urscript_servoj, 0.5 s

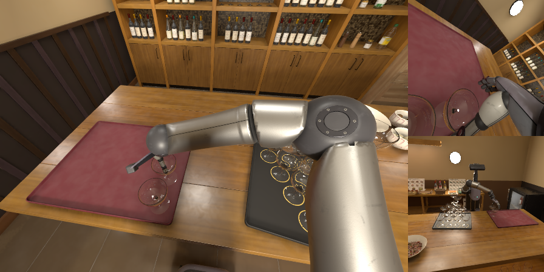R joints 125 1 67 102 -96 -46 72, 420 199 1065, 0 0 -100, 81 59 0, 81, tips 13 -19 99, 18 97 99, 3 97 101, -11 98 98. Torso joints 826. Base. Camera 131 11 1500, 68 9 -72, 13 -99 0
servoj([2.1814, 0.0205, 1.1700, 1.7785, -1.6729, -0.8078, 1.2647])
rq_move(0)
set_thumb([0.013, -0.019, 0.099])
set_index([0.018, 0.097, 0.099])
set_middle([0.003, 0.097, 0.101])
set_ring([-0.011, 0.098, 0.098])
set_torso([0.826])
set_base([0.000, 0.000, 0.0000])

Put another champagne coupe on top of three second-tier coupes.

servoj([2.1771, 0.0189, 1.1657, 1.7764, -1.6815, -0.7998, 1.2661])
set_index([0.018, 0.098, 0.099])
set_middle([0.003, 0.098, 0.100])
set_ring([-0.011, 0.099, 0.097])
set_base([0.000, 0.000, -0.0005])
